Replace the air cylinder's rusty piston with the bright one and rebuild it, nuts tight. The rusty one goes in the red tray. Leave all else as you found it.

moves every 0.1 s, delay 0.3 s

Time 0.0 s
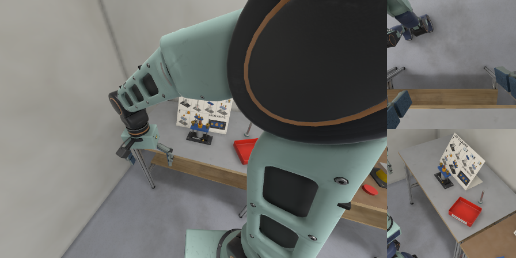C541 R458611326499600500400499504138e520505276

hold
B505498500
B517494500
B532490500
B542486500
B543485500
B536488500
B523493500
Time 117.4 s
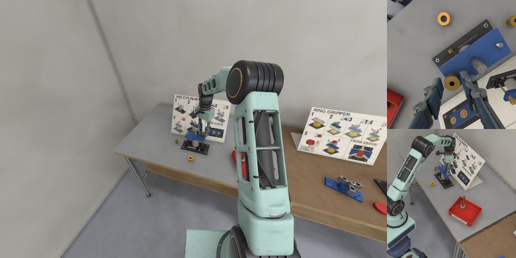C541 R515637399500600500407500536034e535530323

R500500500499449501500
R500501500500449501500e517505503
R500500500500449500500
R500499500500449500500
R499500500499449500500
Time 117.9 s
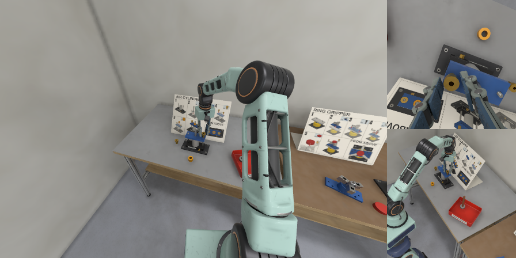C541 R515637399500600500413500451034e542532324

R500501500499448500500
R500500500500449501500
R500500499500449501500
R500500500500452500500e515508504
R500500501500471500500
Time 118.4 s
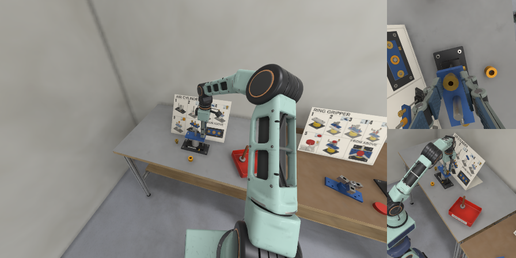C541 R515637399500600500493500400034e549535325

R500500500500491500500
hold
R499500500500500500500
R500500500
R500500500500501500487
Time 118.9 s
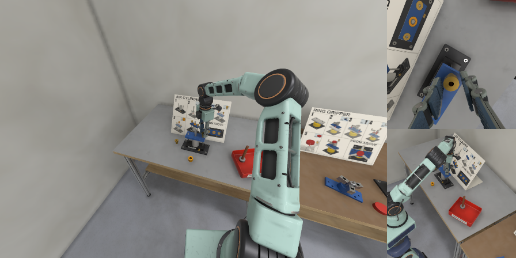C541 R515638399500600500547500412034e554537326

R500500500500502500500
R500500500500506500500
R501500500500523500500
R501500500500542500500
R501500500500550500496
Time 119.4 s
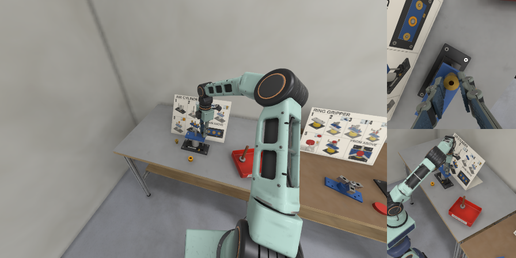C541 R515638399500600500538500408025e553537326

R501500499500551499500
R501500499500550499500
R501500499500550499500
R501500499500551499500
R501500499500551499500
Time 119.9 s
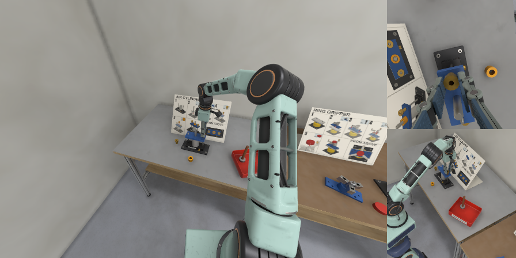C541 R515638399500600500456500410024e546533325

R501500499500551499500e489497498
R501500498500551499500
R500500498500551499500
R500500498500551499500
R500500498500551499500
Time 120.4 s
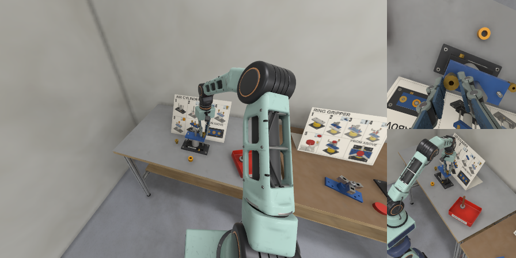C541 R515637399500600500401500486024e539531323

R500500498500551499500
R500500498500550500500
R500500499500551500500
R500500499500551499500
R500500499500551499500
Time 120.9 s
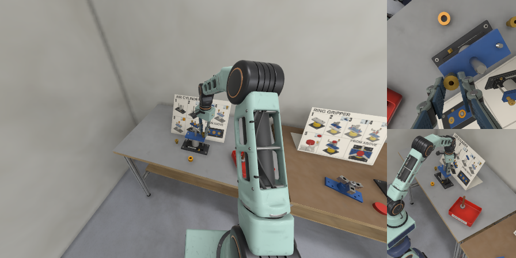C541 R515638399500600501433499574024e531529322

R500500499500551499500
R500500499500551499500e489500498
R500500499501551499500
R500500500501551500500
R500500500501551500500
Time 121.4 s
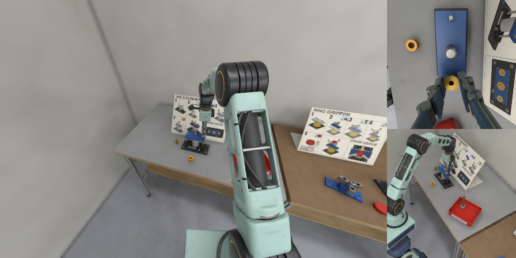C541 R515638399500600500524500597024e524529321

R500500500500548499500
R500500500500529499500
hold
hold
hold
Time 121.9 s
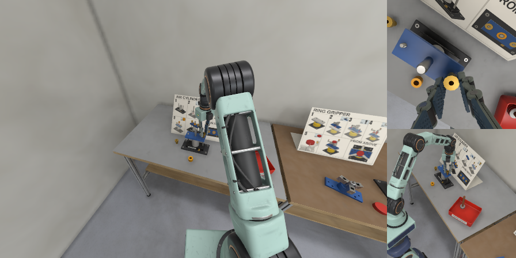C541 R515638399500600500588500547024e518530321

R500500500500500500515
R500500500500500500509
hold
hold
R500500500500488499500
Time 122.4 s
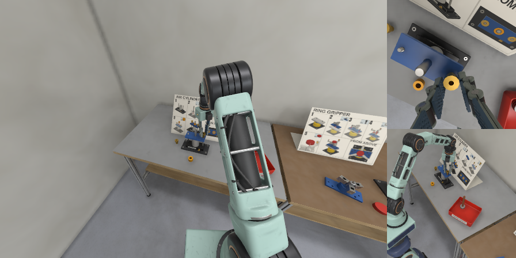C541 R515638399499600500589501546034e517530321

R500500500500468500500
R500500500500453500500
R501500500500449500500
R500500500499449501500
R500500501499449501500
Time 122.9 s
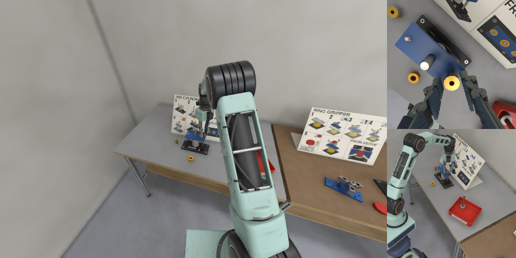C541 R515638399500600500553499585034e520530321

R500500501499449500500
R499500500500449500500e516500502
R499500499500449501500
R501500500499449501500
R500500500499449500500
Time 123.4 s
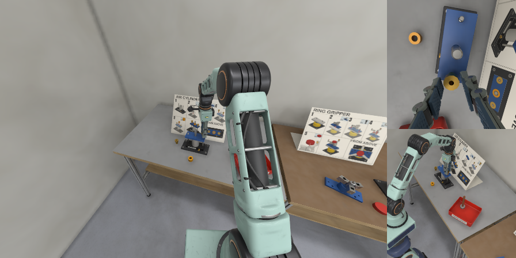C541 R515638399501600500468500595034e528529322

R500501500500450500500
R500500500500450501500
R500500500499448501500
R500500500499449500500
R499500500500450500500
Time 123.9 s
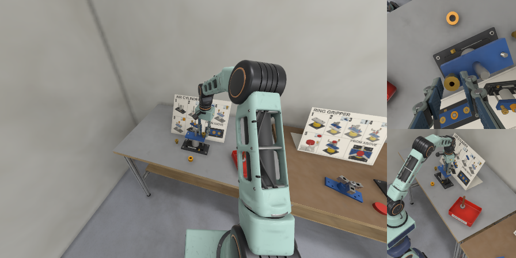C541 R515638399500600501404500527034e536530323

R500500500500449500500
R500500500499449500500e516506503
R500500500499449500500
R500500500500450500500
R500500500500449501500
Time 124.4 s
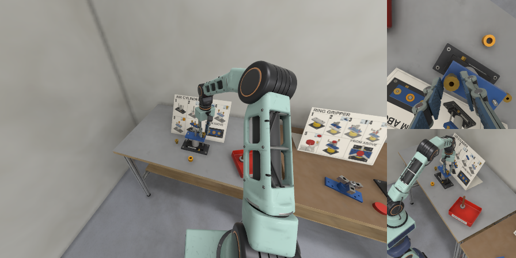C541 R515638399500600500425500434034e543532324

R500500500499448501500
R500500500499449500500
R500501500500450500500
R500500500500461500500
R500500500500482500500
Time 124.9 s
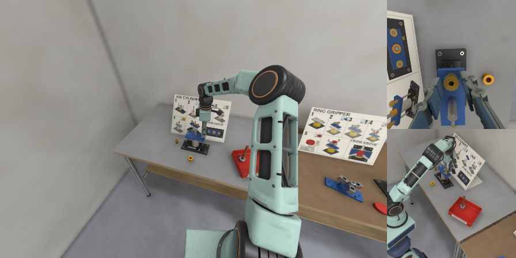C541 R515637399500600500512500401034e550536326

R499500500500495500500
Re504502501
hold
hold
hold
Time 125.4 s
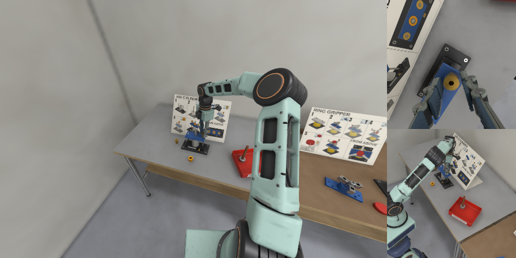C541 R515638399500600500547500412034e553537326

R500500500500502500487
R500500500500506500500
R500500500500523500500
R500500500500542500500
R500500500501550500500
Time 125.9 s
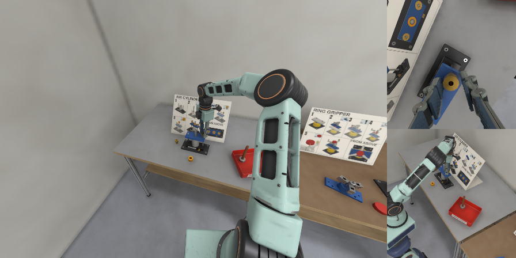C541 R515638399500600500539500408025e553537326

R500500499501551499500
R500500499500551499495
R500500500500551500500
R500500499500551500500
R500500499500551500500
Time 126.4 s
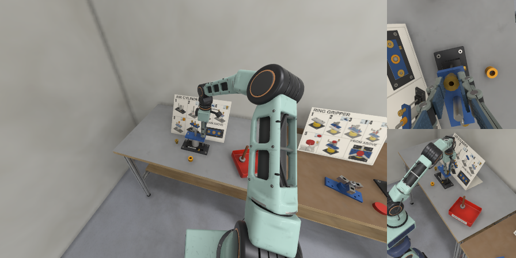C541 R515638399500600500456500410025e546533325

R500500499500551500500
R500500499500550499500e489498498
R500500499500550499500
R500500499500551500500
R500500499500551500500
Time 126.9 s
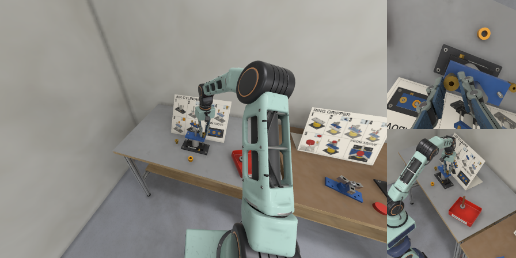C541 R515638399500600500401500486024e539531323

R500500499500551499500
R500500499500551499500
R500500499500551499500
R500500499501551499500
R500500499501551499500
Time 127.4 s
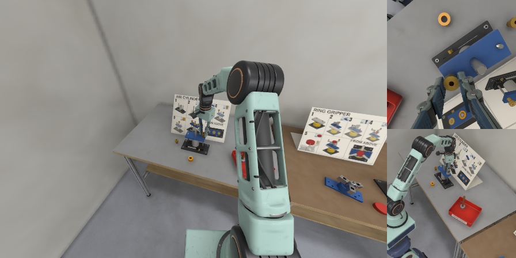C541 R515638399500600500440500580024e531530322

R500500499500551499500
R500500500500551499500
R500500499501551499500e489500498
R500500499501551499500
R501500500501550499500
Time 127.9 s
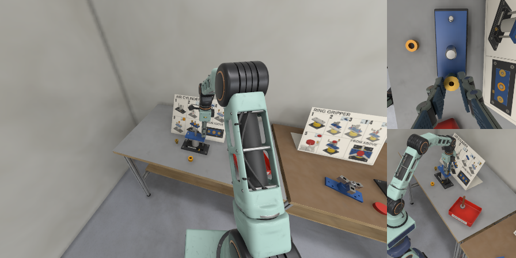C541 R515638399500600500524500597024e523530321

R500499500500547499500
R500499500500529499500
R500499500500511499500
hold
hold
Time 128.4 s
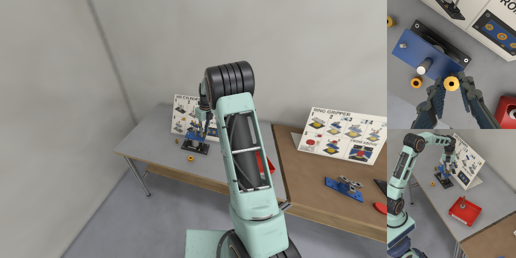C541 R515638399500600500588500547024e518530321

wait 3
R501498500
hold
hold
R501498500501500500515
R501498500501500500509
hold
hold
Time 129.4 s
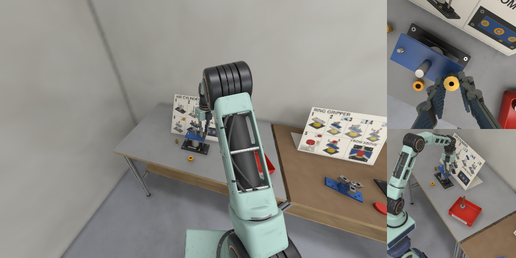C541 R515638399500600500589500546026e518530320

R499501499499488500500
R500501499499467500500
R500501500499454500500
R500500500500449500500
R500500500500449501500
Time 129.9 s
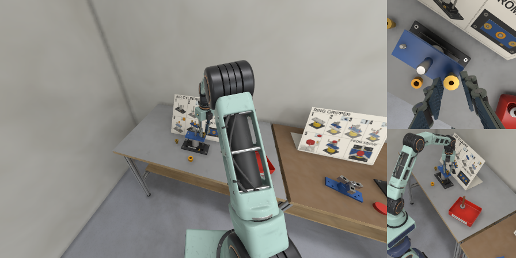C541 R515637399500600500576500565034e519530321

R500500500499448501500
R500500500499449500500
R500501500499449500500
R500500500500449500500
R500500500500449501500e517500502
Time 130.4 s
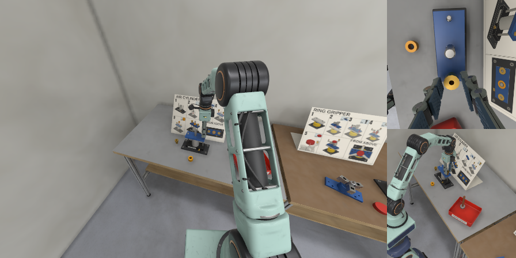C541 R515637399500600500488500599034e526529321

R500500500499449501500
R500500500499449500500
R499500500500449500500
R499500500500449501500
R500500500499449500500
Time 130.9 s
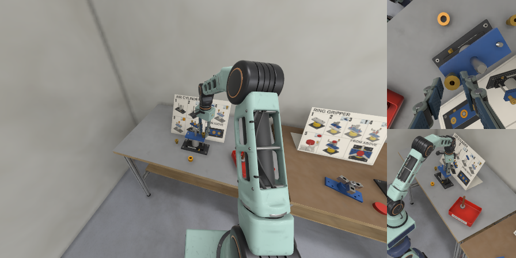C541 R515638399500600500411500545034e534530323

R501500500499449500500
R500500500499450500500
R500500500500449501500e517505503
R499500500500448501500
R500500500500450500500
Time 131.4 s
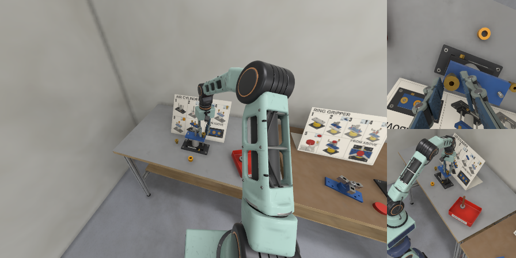C541 R515637399500600500413500451034e541532324

R500500500500460500500
R500500500500481500500
R500500500
hold
hold
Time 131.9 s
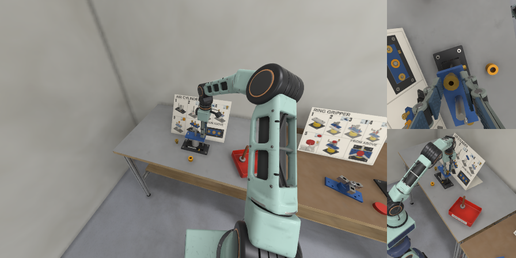C541 R515637399500600500470500405034e547534325

hold
hold
R500501500
hold
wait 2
R500500500500501500487
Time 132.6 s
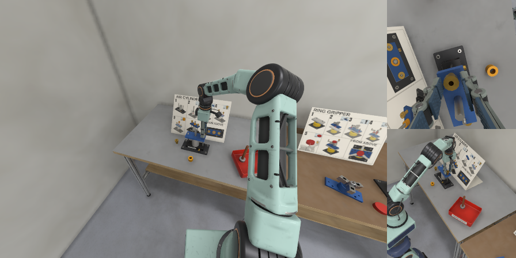C541 R515638399500600501470501405034e547534325

R500500500500506500500
R500500500500524500500
R500500500500542500500
R500500500500549500500
R500500500500550500500
R500500500500550500500e489497498
R500500500500550499500
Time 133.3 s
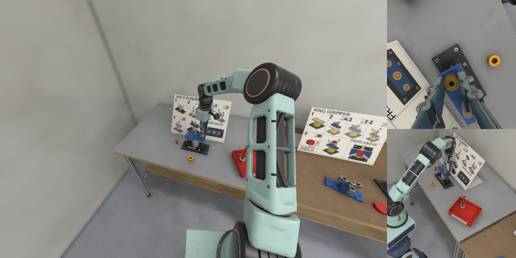C541 R515638399500600500432500427025e543532324

R500500500500550499500
R500500500500550499500
R500500500501551499500
R500500500501551499500
R500500500501550500500
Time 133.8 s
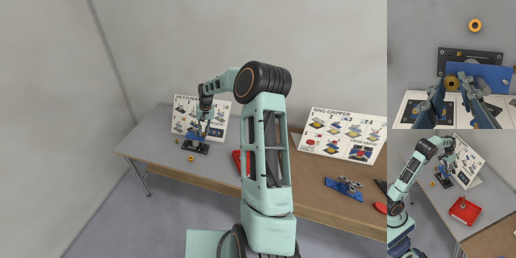C541 R515638399500600500403500524025e535531323

R500499500500551500500
R500499500500550499500e490499499
R500499500501550499500
R501499500501551500500
R501499500501551500500
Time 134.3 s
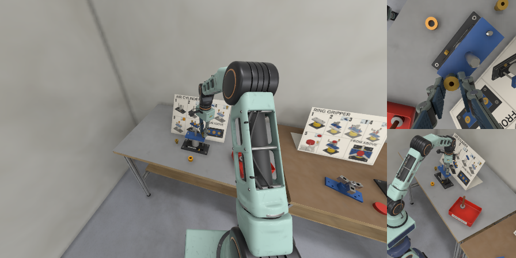C541 R515638399500600500456500590025e528530322

R501499500501550499500
R501499500500551499500
R501499500500551499500
R501499500501547498500
R500499500501529498500
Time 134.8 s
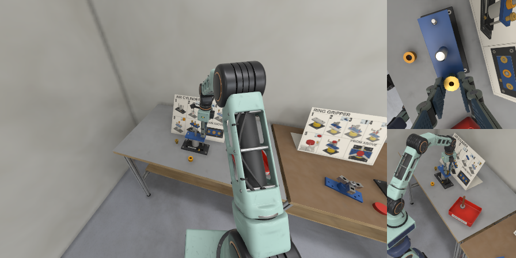C541 R515638399499600500549501587024e521530321

R501499500500509499500
hold
hold
R501499500500500500515
R501499500500500500511
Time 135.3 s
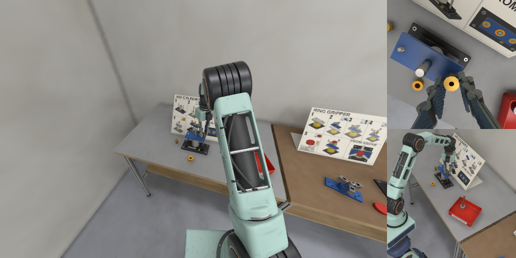C541 R515638399500600500588500548024e517530321

hold
hold
hold
hold
hold
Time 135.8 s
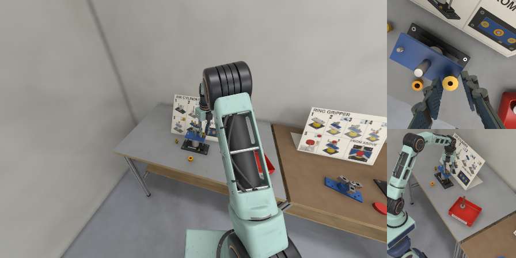C541 R515638400500600500588500548036e517530321

hold
R500493500
R500484500500498500500
R500477500500489500500
R498477500500478500500
R493483503500464500500
R486493504499453500500
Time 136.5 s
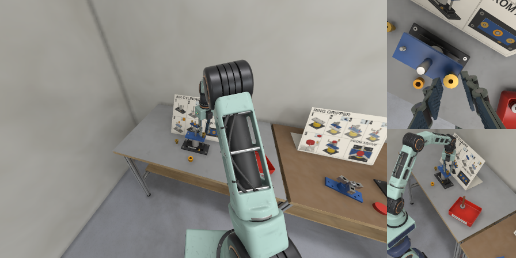C541 R515633399500600500586500551036e518528319

R477499507499449500500
R470500510499449500500
R464500512500449500500
R461501512500449501500
R459502512499449501500
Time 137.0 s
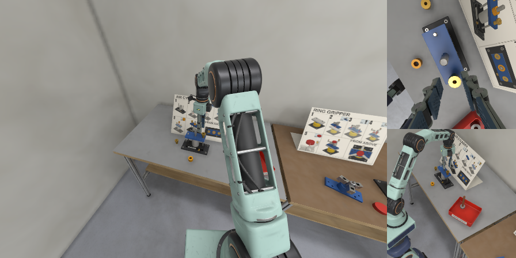C541 R507627402500600500524500597036e520530321

R459503513499448500500
R460508513500448501500
R463513511500449501500
R467521510500449501500
R471529509500449501500
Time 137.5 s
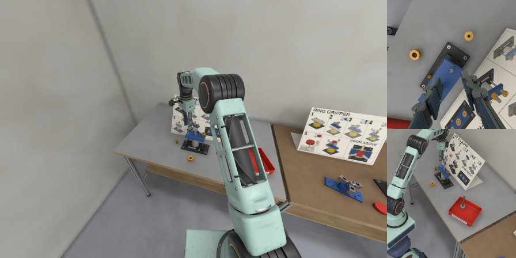C541 R486628409501600499432501573036e514542330

R478535507500448500500e495531514
R485538505500450500500
R492540503500460501500
R495539501500471501500
R498532500500484501500
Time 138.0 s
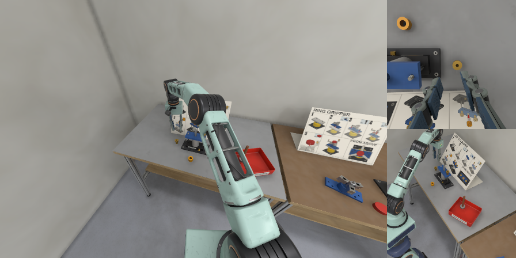C541 R470645414501600499403501476036e509559338

R499525500
R500517500
R500509500
R500504500
hold
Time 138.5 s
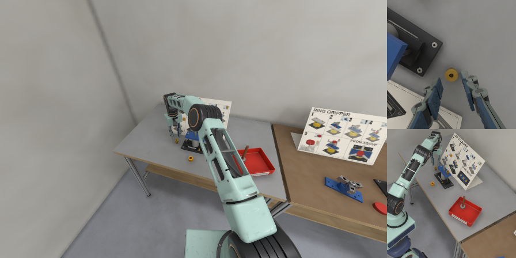C541 R468661414500600499414500450036e509568341

hold
hold
R500507500500500500503
R500514499
R500515499
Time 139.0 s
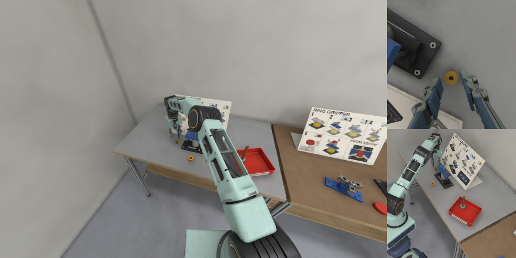C541 R468662414500600500413500450036e509568341

R500510500
R500505500
R500502500
hold
hold
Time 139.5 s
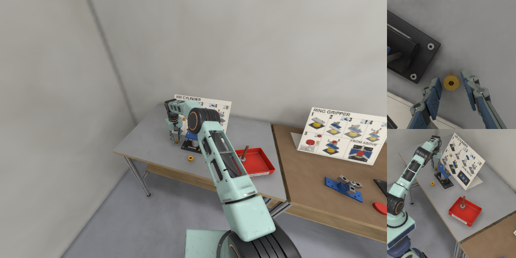C541 R468668414500600499413500450039e509571341

R500500500500500500482
hold
hold
hold
hold
hold
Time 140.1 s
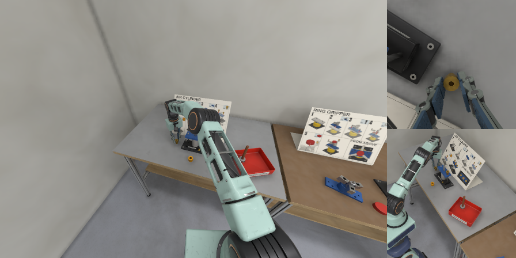C541 R468668414500600500413500450024e509571341

R500496500
R500490500
R500481500500494500500
R500472500500482500500
R500466501500469500500
R501463501500455500500
R501462500499447500500
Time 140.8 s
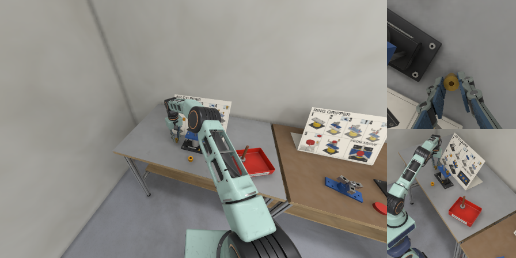C541 R468662414500600500417500444024e510567340

R501462500499445500500
R502462499499444500500
R504461499499444500500
R508463498499445500500
R513464496499445500500
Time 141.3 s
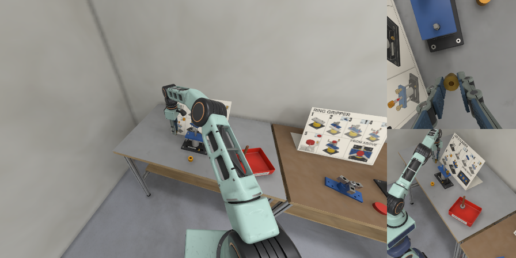C541 R469642414500600500495500400024e513559339

R519469494500445500500e524481496
R527476492500444500500
R532487490499450500500
R532497489498462500500
R528504491499476500500
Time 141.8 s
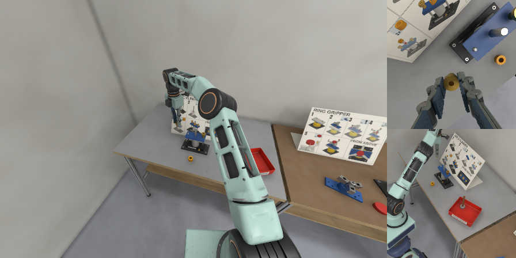C541 R476623411500600501585500447024e524549336

R519509494500490501500
R510511496
R503509498
R500506500
hold
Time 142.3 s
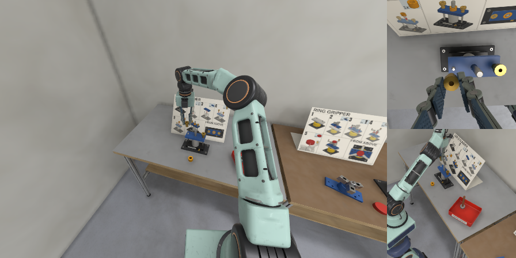C541 R490623407500600501600500494024e537543333

hold
hold
R500505500
R500511500
R500516500
